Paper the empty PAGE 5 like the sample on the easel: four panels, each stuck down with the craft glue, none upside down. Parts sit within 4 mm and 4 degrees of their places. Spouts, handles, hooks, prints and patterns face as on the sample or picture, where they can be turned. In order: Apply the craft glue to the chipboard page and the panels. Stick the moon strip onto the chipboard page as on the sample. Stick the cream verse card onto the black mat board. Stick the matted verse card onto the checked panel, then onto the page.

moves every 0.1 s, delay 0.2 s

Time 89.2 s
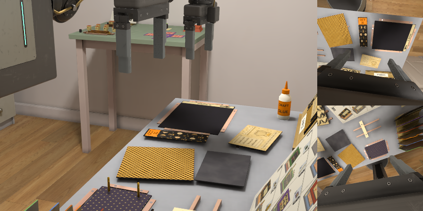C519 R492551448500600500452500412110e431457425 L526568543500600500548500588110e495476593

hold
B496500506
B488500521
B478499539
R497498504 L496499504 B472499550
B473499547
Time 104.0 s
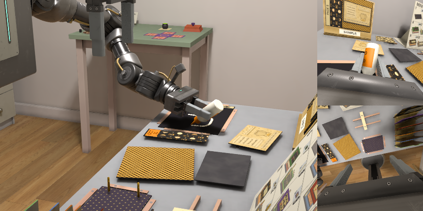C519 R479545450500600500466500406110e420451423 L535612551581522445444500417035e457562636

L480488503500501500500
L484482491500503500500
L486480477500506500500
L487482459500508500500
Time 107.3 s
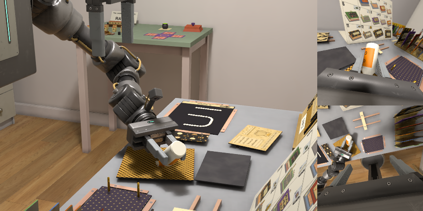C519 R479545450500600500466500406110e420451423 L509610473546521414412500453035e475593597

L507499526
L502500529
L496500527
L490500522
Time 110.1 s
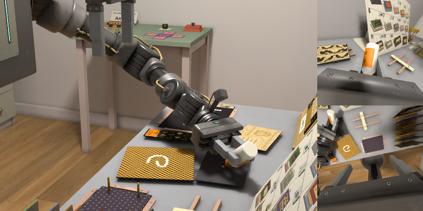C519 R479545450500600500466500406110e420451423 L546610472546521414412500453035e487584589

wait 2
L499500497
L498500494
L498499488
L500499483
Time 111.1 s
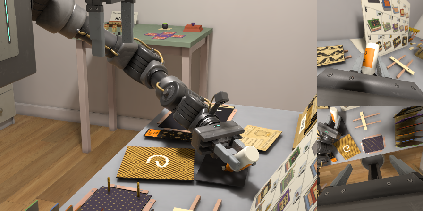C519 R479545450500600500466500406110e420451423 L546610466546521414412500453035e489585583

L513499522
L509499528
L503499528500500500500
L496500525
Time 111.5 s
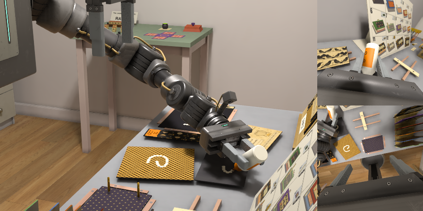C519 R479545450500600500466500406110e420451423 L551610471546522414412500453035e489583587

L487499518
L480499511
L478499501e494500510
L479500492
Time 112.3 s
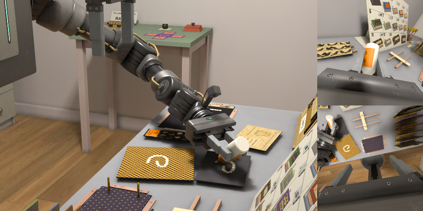C519 R479545450500600500466500406110e420451423 L541610476546522414412500453035e485584593

L495489482499499503500
L499485492497497507500
L505483505494493514500
L511486518491490521500
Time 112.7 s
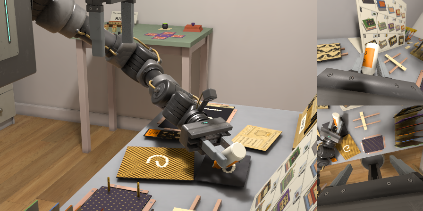C519 R479545450500600500466500406110e420451423 L538607467547522414412497452035e487585587

L516491530488487527500
L521496538485484531500
L523499542484482533500
L525500545483481534500
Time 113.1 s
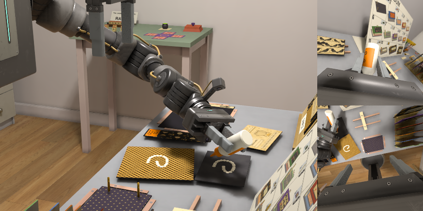C519 R479545450500600500466500406110e420451423 L543603475552526418426466442035e486582594

L526500547482480532500
L526501548482479531500
L526501548481479531500
L526500548480478530500e495487519
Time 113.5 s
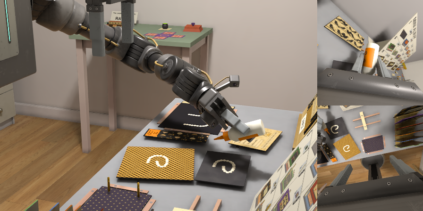C519 R479545450500600500466500406110e420451423 L553603493559533426467426441035e483579602

L527501549479478529500
L526501549479477528500
L527501550479476527500
L526502550479475526500
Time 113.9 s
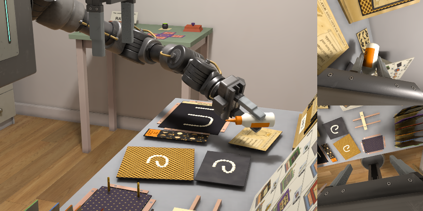C519 R479545450500600500466500406110e420451423 L564603513565539435517409462035e481575609

L527502550478475525500
L526502549477475524500
L526502549476474523500
L526503549476473522500
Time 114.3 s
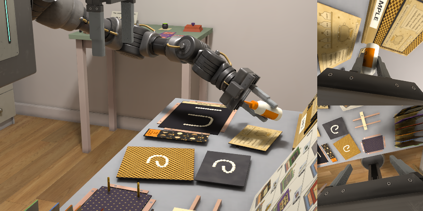C519 R479545450500600500466500406110e420451423 L575604532570546445556417501035e479572613

L525503548476472520500
L525504547476472519500
L524505545476472518500
L523505544475472518500
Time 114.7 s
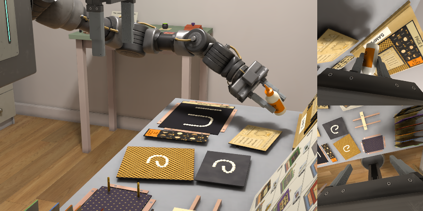C519 R479545450500600500466500406110e420451423 L586605552574551455568444548035e479572613

L520507539476472516500
L517510534478474514500
L512515524483479510500
L508518516488485507500
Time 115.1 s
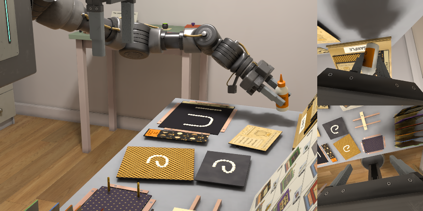C519 R479545451500600500466500406110e420451423 L595608568576556466551482584035e482573609

L504519508494491504500
L502515504497496501500
L500510500
L499505500500500500521
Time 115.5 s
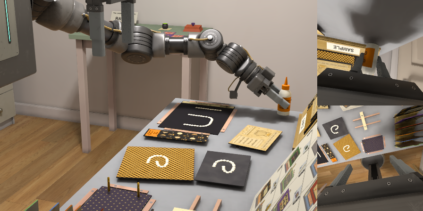C519 R479545450500600500466500406110e420451423 L598615574576558472535500594035e483576606

hold
hold
hold
hold
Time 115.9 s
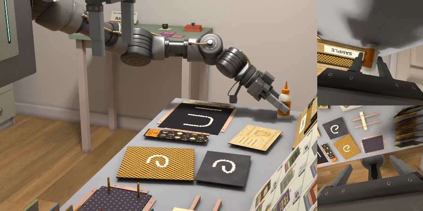C519 R479545450500600500466500406110e420451423 L597617574576558472535500594055e483576605

hold
L500499500
hold
L498499501
L494497502
L487494504
L479490507
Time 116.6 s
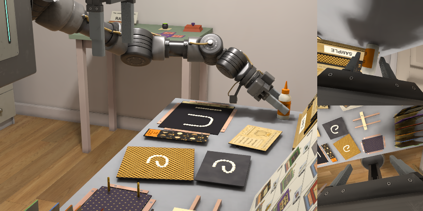C519 R479545450500600500466500406110e420451423 L597617575576558472535500594056e482577606

L472487508500501500500
L468484508501502499500e475491532
L468481498503506499507
L472477484506512499500
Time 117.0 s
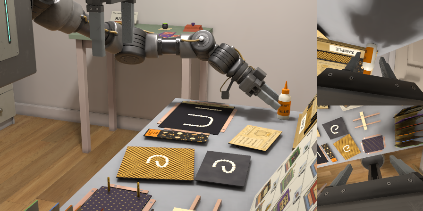C519 R479545450500600500466500406110e420451423 L588613577576558472535500594056e474575616

L477472465509519498500
L481470449512525496500
L482470439514530495500
L480472436515532494500
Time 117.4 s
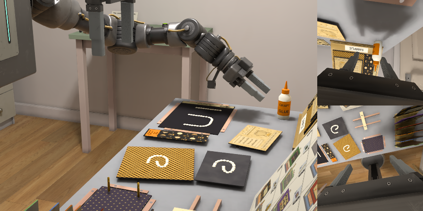C519 R479545451500600500466500406110e420451423 L578603569572559463551490585063e473570621

L477474436516533493500
L473476436516535492500
L471478440515535491500
L468481443515535491500
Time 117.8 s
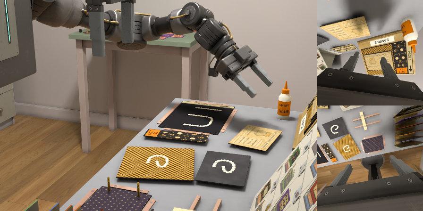C519 R479545451500600500466500406110e420451423 L569593544558562448580469551063e482565614

L465484448515535490500
L463485452514536490500e522478481
L461488457514536490500e520469486
L460490463514535490500e519462488
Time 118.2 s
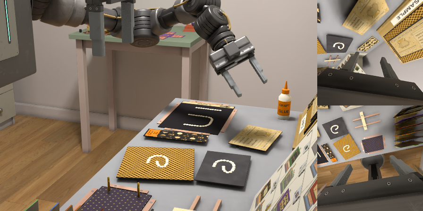C519 R479545450500600500466500406110e420451423 L556586523539568438587451501063e491559606

L459493470514535490500e517461488
L459496477514535490500e515460488
L459500484515535491500e513461487
L460504491515534491500e512461487
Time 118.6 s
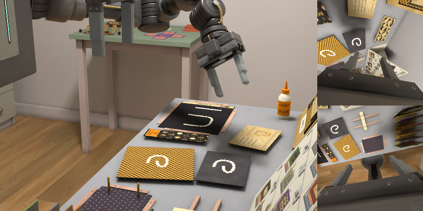C519 R479545450500600500466500406110e420451423 L540582509519576438568444452063e498544601

L462508499516533492500e509462488
L465513508517532492500e506462489
L468520519519531493500e504464489
L472525528520529494500e503468490
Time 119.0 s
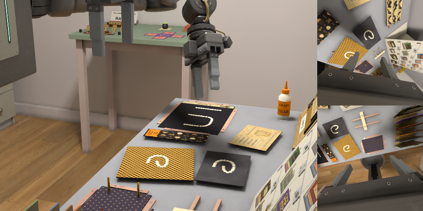C519 R479545450500600500466500406110e420451423 L524584506503587451530452417063e501529596

L477532537520526495500e501473491
L483538544520523495500e500477492
L488543546519518496500e501490493
L492542543517513496500e503499493
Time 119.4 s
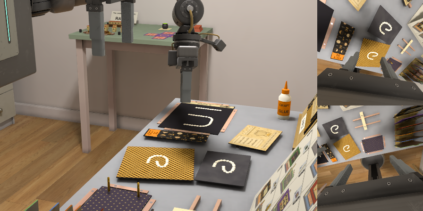C519 R479545450500600500466500406110e420451423 L514595518497597476491476403063e502518593

L495536534513508497500e504503492
L497525523509505498500e503503494
L499515513505502499500e502504496
L499506505
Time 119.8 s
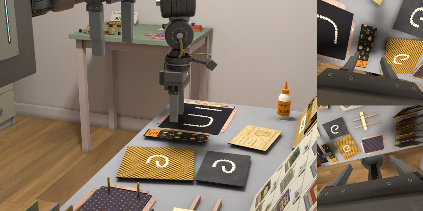C519 R479545450500600500466500406110e420451423 L511611534500600497474497404063e503518591

hold
hold
hold
L500503500
